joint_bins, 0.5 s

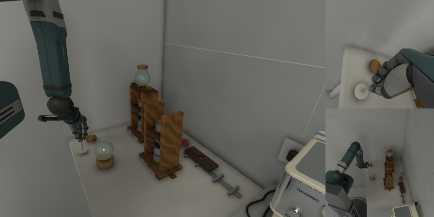R joints 10 68 119 -43 0, 497 -63 82, 0 0 -100, 98 -18 0, 3, tips 15 35 125, 21 54 126, 3 52 126. Torso joints 808. Base. Camera -214 -319 540, 90 -14 -41, -13 -99 4

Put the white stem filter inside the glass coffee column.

148 92 151 140 129 0 128 128 128 128 128 128 128 128 128 128 128 128 128
